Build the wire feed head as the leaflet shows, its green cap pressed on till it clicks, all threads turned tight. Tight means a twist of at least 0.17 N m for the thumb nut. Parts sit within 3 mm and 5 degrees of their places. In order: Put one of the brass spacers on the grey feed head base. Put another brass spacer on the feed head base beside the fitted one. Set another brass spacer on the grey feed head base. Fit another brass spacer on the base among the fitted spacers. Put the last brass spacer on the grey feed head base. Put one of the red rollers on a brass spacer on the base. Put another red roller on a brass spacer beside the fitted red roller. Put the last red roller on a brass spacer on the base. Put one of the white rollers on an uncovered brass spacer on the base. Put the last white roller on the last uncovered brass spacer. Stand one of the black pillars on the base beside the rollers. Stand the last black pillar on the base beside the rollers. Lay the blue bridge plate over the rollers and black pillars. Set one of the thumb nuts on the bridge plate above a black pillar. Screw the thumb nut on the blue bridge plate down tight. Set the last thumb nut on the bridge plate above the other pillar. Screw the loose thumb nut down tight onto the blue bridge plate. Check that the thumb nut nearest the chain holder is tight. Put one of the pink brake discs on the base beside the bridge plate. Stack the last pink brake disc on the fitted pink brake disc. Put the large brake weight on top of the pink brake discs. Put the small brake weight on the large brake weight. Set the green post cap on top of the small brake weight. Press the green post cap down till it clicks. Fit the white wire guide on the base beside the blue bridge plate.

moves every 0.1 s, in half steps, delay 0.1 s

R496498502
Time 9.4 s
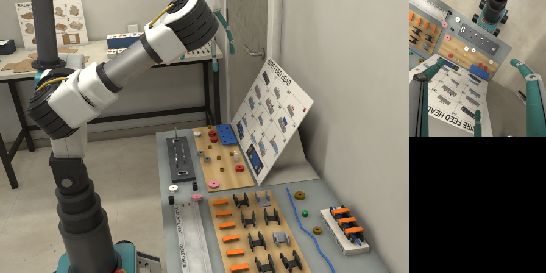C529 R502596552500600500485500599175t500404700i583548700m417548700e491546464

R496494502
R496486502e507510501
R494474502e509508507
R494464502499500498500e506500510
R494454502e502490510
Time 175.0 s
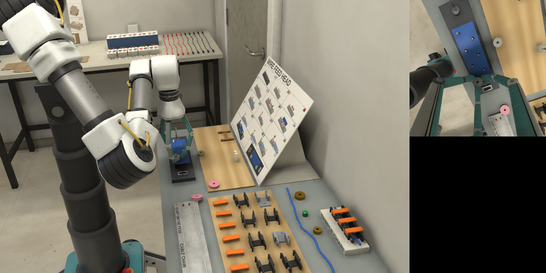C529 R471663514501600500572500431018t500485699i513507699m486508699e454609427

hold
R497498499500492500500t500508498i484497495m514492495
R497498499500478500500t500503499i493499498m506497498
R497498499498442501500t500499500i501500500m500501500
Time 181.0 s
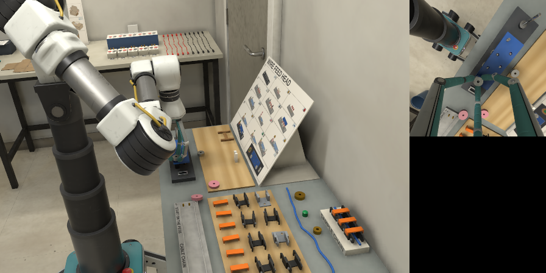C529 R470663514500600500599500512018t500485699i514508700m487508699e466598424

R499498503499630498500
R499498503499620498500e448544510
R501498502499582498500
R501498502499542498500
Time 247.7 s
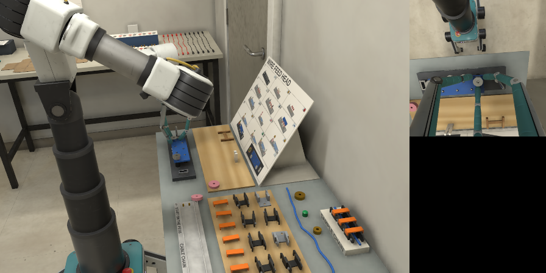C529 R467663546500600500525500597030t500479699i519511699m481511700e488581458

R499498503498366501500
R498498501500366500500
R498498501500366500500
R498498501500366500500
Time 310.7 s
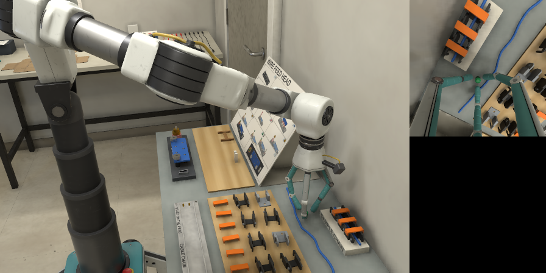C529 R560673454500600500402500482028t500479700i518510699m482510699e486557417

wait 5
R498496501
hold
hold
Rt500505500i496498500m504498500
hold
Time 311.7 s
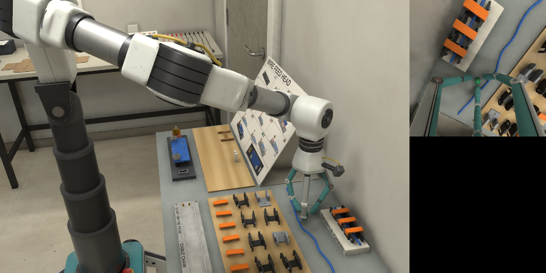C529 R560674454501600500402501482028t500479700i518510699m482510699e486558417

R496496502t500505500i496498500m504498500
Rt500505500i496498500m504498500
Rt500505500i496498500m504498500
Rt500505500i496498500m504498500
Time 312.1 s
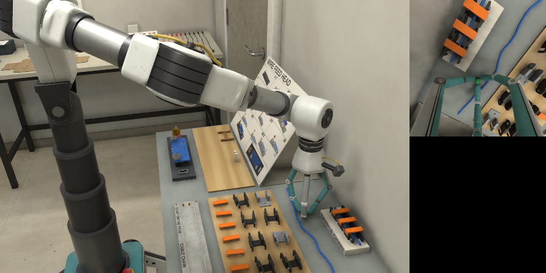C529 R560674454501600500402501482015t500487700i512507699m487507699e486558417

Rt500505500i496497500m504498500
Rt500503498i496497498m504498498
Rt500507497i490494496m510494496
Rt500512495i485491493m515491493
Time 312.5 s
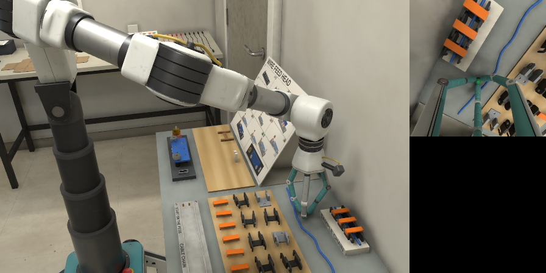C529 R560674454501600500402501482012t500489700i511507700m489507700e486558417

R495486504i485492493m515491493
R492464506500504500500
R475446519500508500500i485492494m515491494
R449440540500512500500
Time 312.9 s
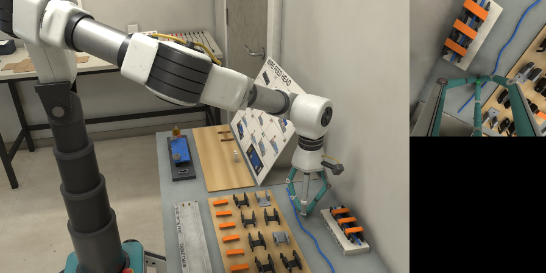C529 R560672454501600500401501483010t500490699i510506699m489506699e486557416

R424448563500514500500e486472467
R408464577498516501500e491480478
R402478583499518503500e491488484
R401484590501518502500e498498496
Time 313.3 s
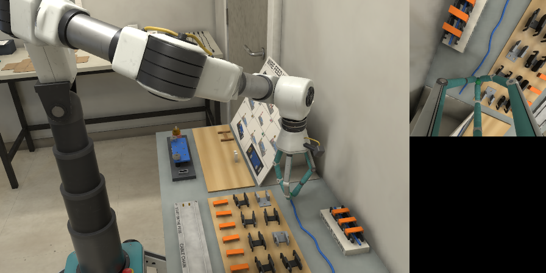C529 R547663465501600499400501492010t500490699i510506699m489506699e484551409

R403486591501518502500
R407486594501518502500
R410486597501518502500
R413486598500518500500
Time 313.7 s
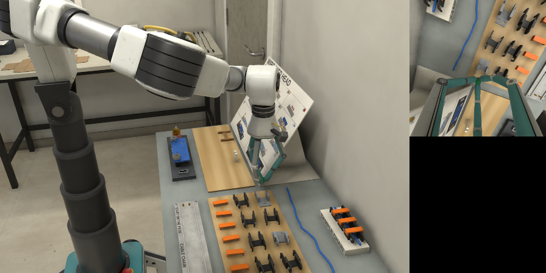C529 R530661481500600500400500503010t500490699i510506699m489506699e484552411

R414486600500518500500
R416486601500518500500i485493494m516492494
R417486603501518502500e523516551
R417488603501518502500e524518559
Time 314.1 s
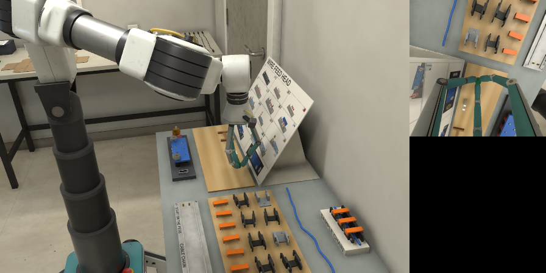C529 R516658499501600499401501514010t500490699i510506699m489506699e488556419

R419486602501516502500e524518564
R420486604501516502500e523524571
R420486604500518500500e522522575
R420486604500518500500
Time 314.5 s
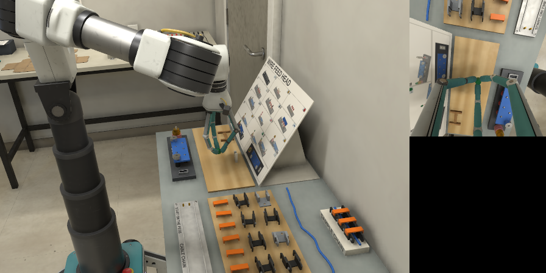C529 R502656517500600500403500525010t500490699i510506699m489506699e492559432

R420486604500518500500
R420486604500518500500
R420486604500518500500
R419488602500518500500
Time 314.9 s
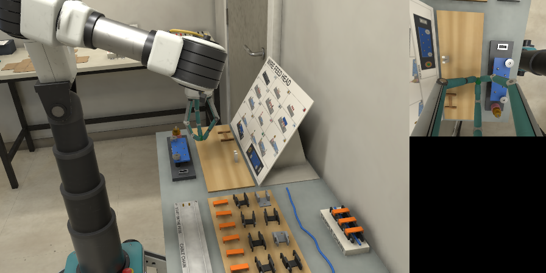C529 R489655533500600500406500534010t500490699i510506699m489506699e495563444

R419488602503516501500
R419490602503516501500
R429494590500516500500
R443504571500512500500
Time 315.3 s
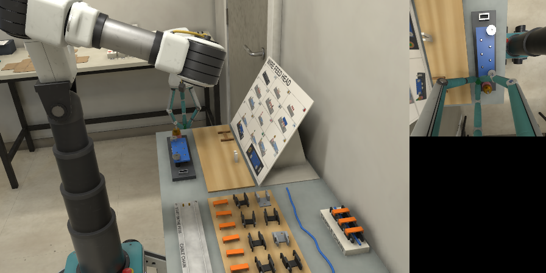C529 R476653551499600500410499544010t500490699i510506699m489506699e495568462

R463510546500508500500
R481512523
R492510507
R499506503
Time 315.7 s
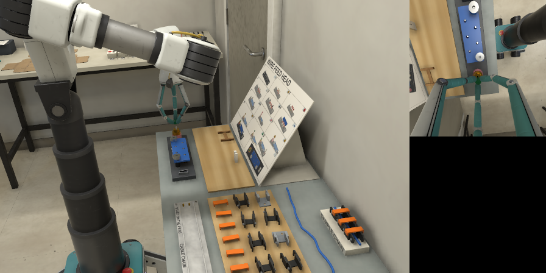C529 R468654561499600500413500549010t500490699i510506699m489506699e492572473

R498504501
hold
R498500501
hold
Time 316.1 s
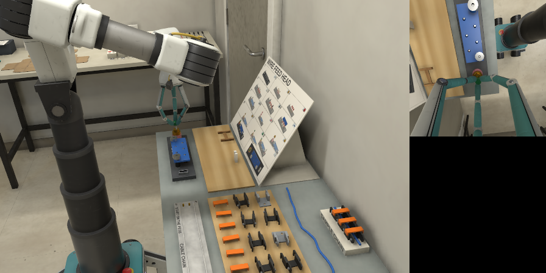C529 R468655561499600500413499549010t500490699i510506699m489506699e492572473

Rt500510496m517492493
hold
hold
hold
hold
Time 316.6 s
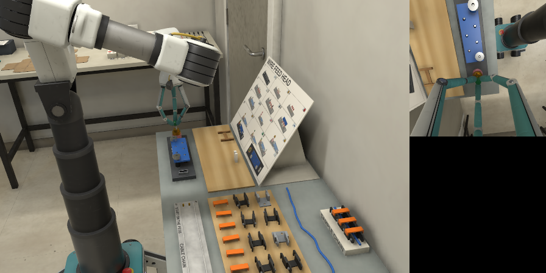C529 R468655561499600500413499549010t500491698i510506699m490507699e492572473

R499500503
hold
hold
R498500501
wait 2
R498498501501500502500
R502498499504500505500
R504500498505500507500
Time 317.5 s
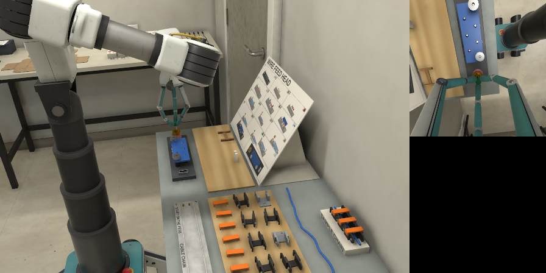C529 R468655561498600501413498549010t500491698i510506699m490507699e492572472

R501502497
R498504501t500509497i484493494m516490493
R496506502
R496506502
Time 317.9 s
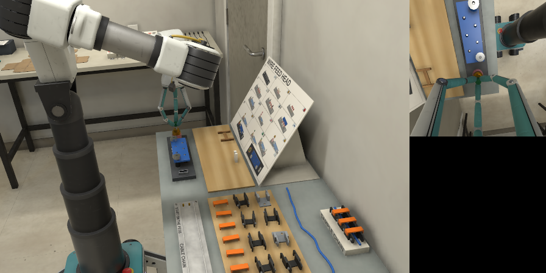C529 R468656560496600502413495549010t500490699i510507699m489506699e492573470

R498506501
R498506501
R499506503
R498506501
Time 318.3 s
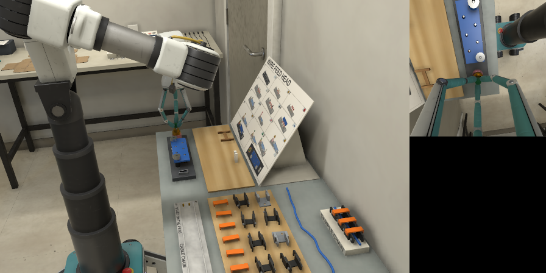C529 R468658560496600502413495549010t500490699i509507699m489506699e492574470

R498506501
hold
hold
hold
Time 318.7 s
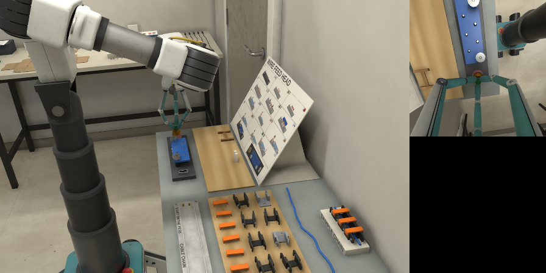C529 R468658560496600502413495549010t500490699i509507699m489506699e492574470

R497500503498502494500t500507498i489494496m513494495
R497498503494502492500t500502500i496498499m505498499
Rt500499500i501500500m499500500
R497496503t500499500i501501500m499500500
R496492502t500498500i501501500m498501500
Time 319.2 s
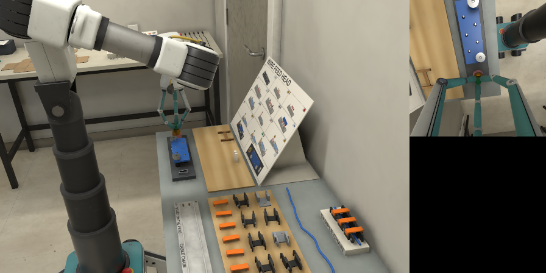C529 R468658561499600500413499550013t500489699i511508699m488507700e492574473

R496484502t500498500i502501500m498501500
R495480504t500498500
R495480504t500497500
R495486504t500497500i501500500
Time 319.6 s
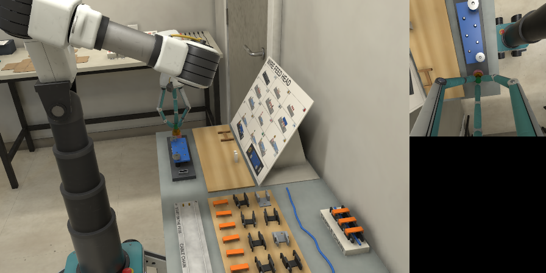C529 R468656561500600500413500550017t500487699i513509699m486508700e492573473

Ri501500500
Ri501500500
Rt500499500i501500500
hold
Rt500502500i498498500m503499500
Rt500504500i496497500m505498500
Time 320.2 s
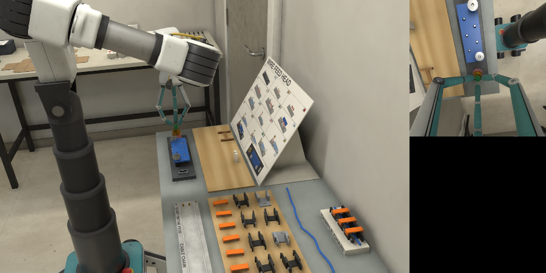C529 R468655561500600500413500550019t500484699i514508699m486508700e492572473

hold
Rt500504500i496498500m504497500
Rt500504500i496498500m504497500
Rt500504500i496498500m504497500
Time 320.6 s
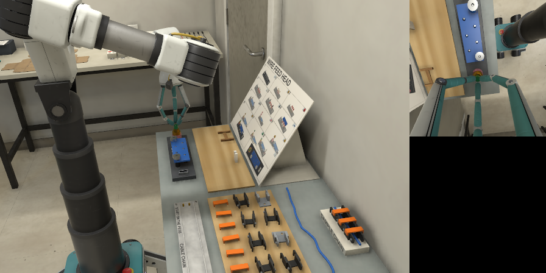C529 R468655561500600500413500550009t500489699i509506699m491505700e492572473

Rt500504500i496497500m505497500
Rt500504500i496497500m505498500
Rt500504500i496498500
Rt500504500
Rt500502499i495498498m505497498
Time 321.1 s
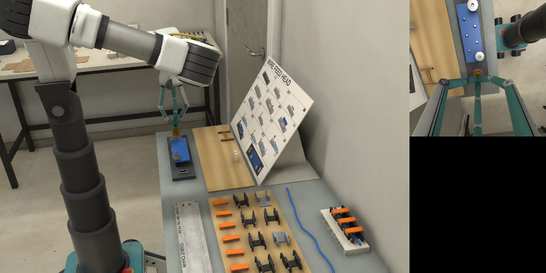C529 R468655561500600500413500550000t500494700i506503700m495503701e492572473

R499500503499500498500t500505498i492496497m508495497
R497502503i492495497
R496506502
R496510502i493496497
R498514501
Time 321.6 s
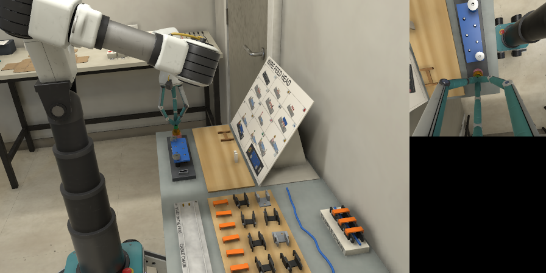C529 R468655561500600500413500550000t500494699i505502700m495502700e492572474

R498520501m508496497
R500524500
R499528498t500508497i489495496m511494495
Rm512494496
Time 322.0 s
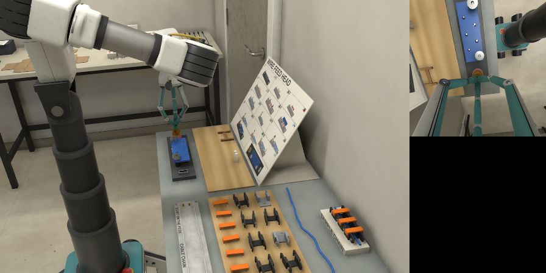C529 R468656561500600500413500550000t500494699i506502699m496502700e492573474

hold
R499518498
R499510498
R499500498
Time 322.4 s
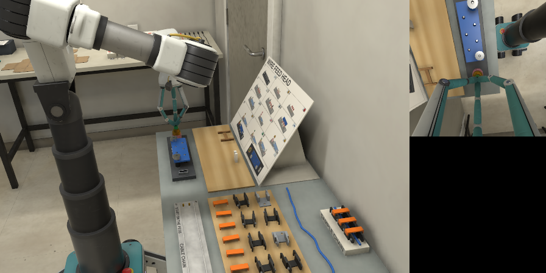C529 R468656561501600500413500550000t500494699i506502698m496502699e492573474

R499492498
R497492499t500507498
hold
R496494502i488494496m512493495
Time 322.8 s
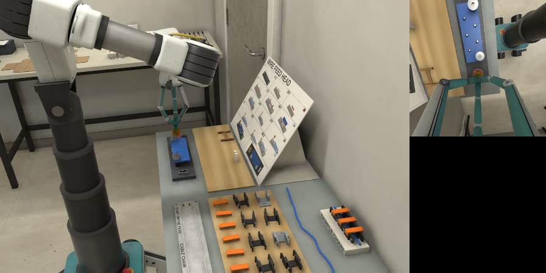C529 R468655561500600500413500550000t500495699i505502699m496503700e492573474

Rt500509497i487493495m513492494
Rt500510496i486492494m515491493
R500496500i486492494
R505486496500498500500t500505498i492496496m509495495
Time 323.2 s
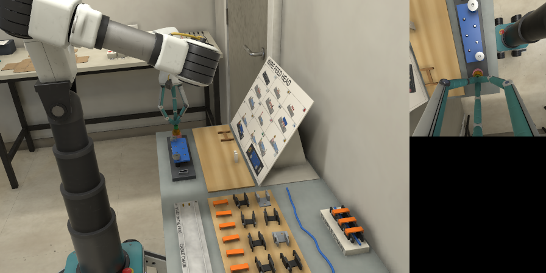C529 R468655561500600500413500550000t500495699i505502700m496502700e492572474

R516478487500494500500t500494500i503502499m497502498
R543478467500484500500t500487500i511507500m488507499
R573488446500474500500t500487500i512507500m488507500
R594498429500466500500t500493501i508505501e520456416
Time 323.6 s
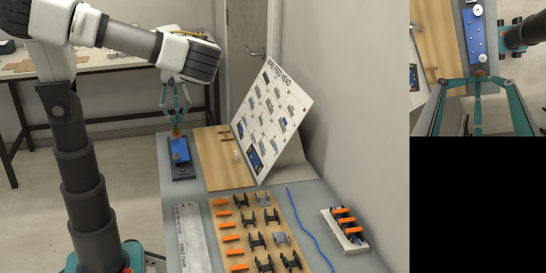C529 R471652559500600500411500546007t500488699i508504699m492504699e494570470

R604502421500462500500
R606504420500460500500
R604506421500460500500
R606506422499462498500
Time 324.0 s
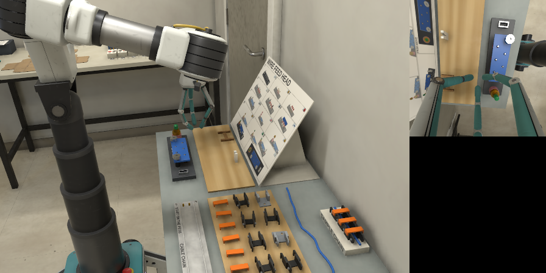C529 R491652543500600500403500523025t500481700i516509700m484510699e496561452

R606508422499462498500
R603514423499462498500
R596524428500462500500
R570538445500468500500
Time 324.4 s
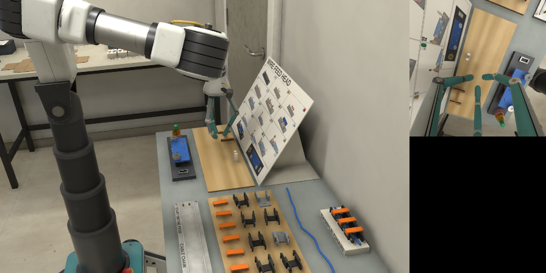C529 R508654531500600500400500503025t500481700i516509700m484510699e496558443

R543544467500476500500
R516534487
hold
hold
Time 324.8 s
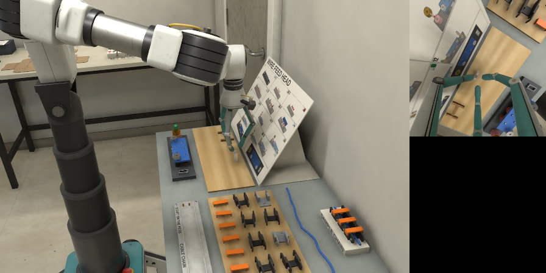C529 R518661523499600500401499487025t500481700i516509700m484510699e495559440

R499500503499500498500
hold
hold
R498504501
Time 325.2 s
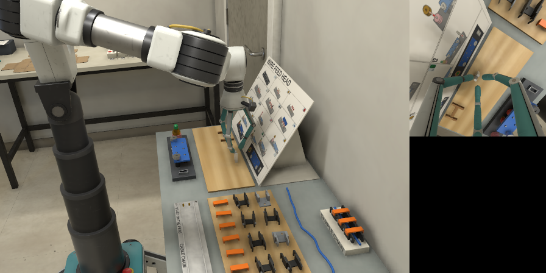C529 R518662523500600500401500486025t500481700i516509700m484510699e495559440

R498512501
R498522501499498498500
R498528501
R496530502
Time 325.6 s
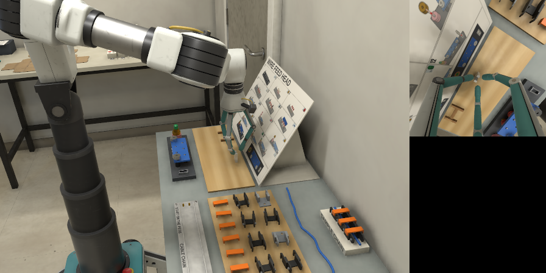C529 R518664523500600500401500486025t500481700i516509700m484510700e495560440

R496530502
R497522503
R499514503
R499506503
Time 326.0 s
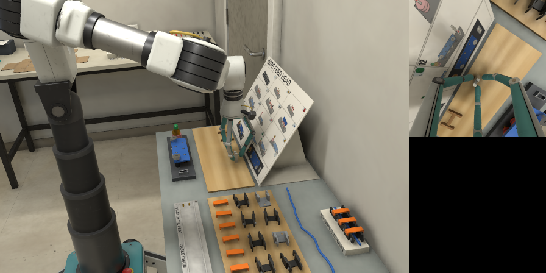C529 R518670523501600500401501485025t500481700i516509700m484510700e494563442

R498502501
hold
hold
Rt500504500i497498500m502499500
Rt500506500i495497500m504497500
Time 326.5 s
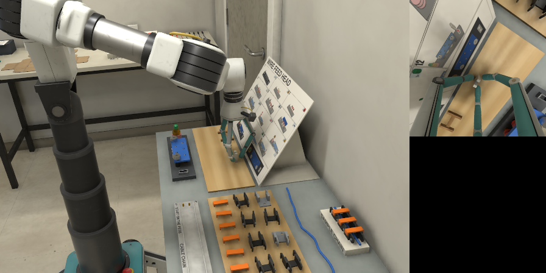C529 R518671523501600500401501485025t500481700i516509700m484510699e494564442

Rt500506500i495497500
Rt500506500i495497500m504498500
Rt500506500i495497500m505498500
Rt500501500i499499500m501500500
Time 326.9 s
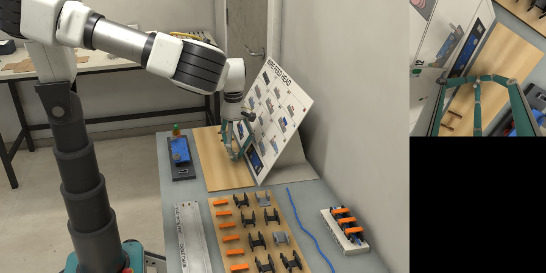C529 R518671523501600500401501485013t500488700i511506700m488507700e494564442

Rt500505497i494496497m506496497
Rt500510495i488492494m510492495
R498496501t500514495i484490493m514490494
R496482500500508500500t500514495i488490494m511491495
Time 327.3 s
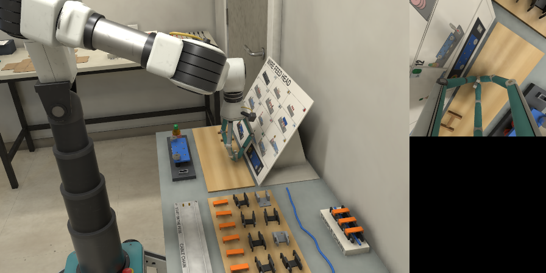C529 R518671523501600500401501485006t500490699i506506698m492506698e494564441

R491468499501518502500i492489496m507491496e503484490
R481462495501530502500t500513496i494489496e501482482
R472466490499538503500
R462476485499542503500
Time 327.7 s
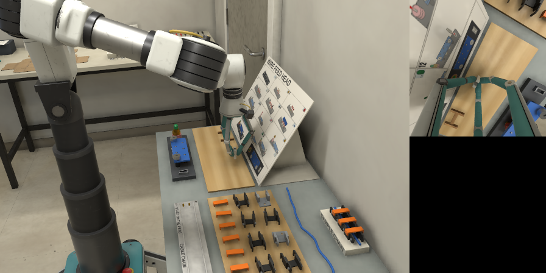C529 R517667523500600500400500495004t500490699i505506698m494505698e494562440

R459482484499544503500t500513495i494488496m506491497
R455488484502544504500
R456492483502546504500
R455494484500546504500t500514495i495488496m505490497
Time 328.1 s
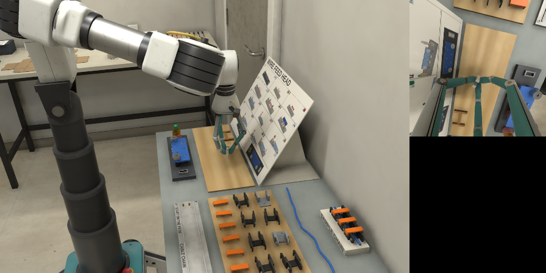C529 R510663520499600500402499521004t500489699i505505698m494505698e493562435

R454496482499544503500
R455496484499544503500t500513495i489492494m510493495
R454498482499544503500
R454498482500546504500
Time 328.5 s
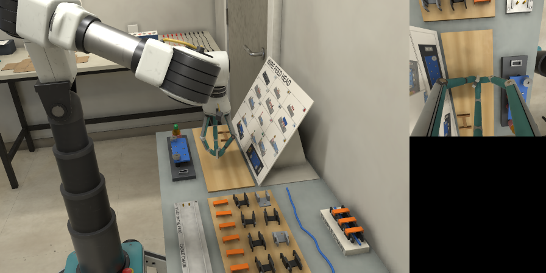C529 R502663517497600501412497547004t500489699i505504698m494504698e490564429

R455496484500544504500i491491496
R455496484499544503500
R455496484497544503500
R454498482497546503500
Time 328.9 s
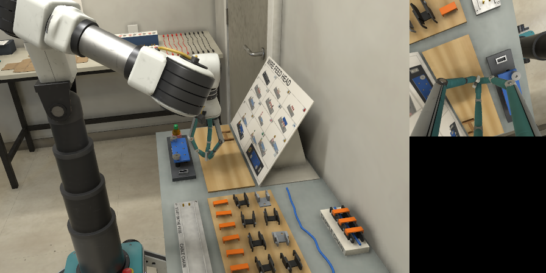C529 R495662514495600502428495569003t500490699i504505698m494505697e487567424

R454498482500546504500t500511497i493493497m507494497e481508469
R456498481500544504500i492493496m508494497
R456498481498544505500i492492496
R455498484497544503500t500511496m508493496
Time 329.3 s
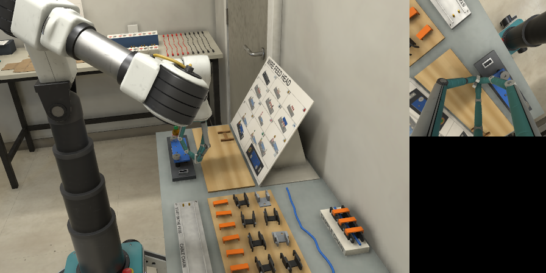C529 R487662510494600503450494586003t500491699i504505698m494505698e483570419

R455500484497544503500i491492496m509493496
R455502484497542503500
R462506485499536503500
R475508491499524503500t500509497i493493497m507494497
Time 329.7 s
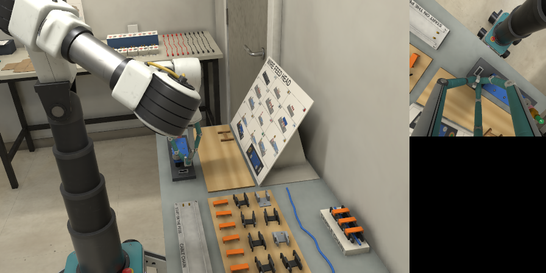C529 R479662507492600503475495597003t500491699i503505698m494505698e480573415

R488508496i493493496
R496506502t500510496m508494496
R496504502t500508497i495494497m506495497
R496502502
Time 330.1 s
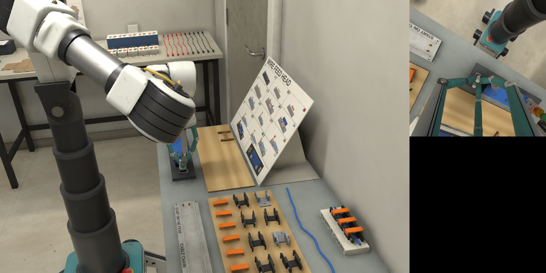C529 R476664506492600504485495599003t500491699i503505698m494505698e477575414

hold
R499500503
hold
hold
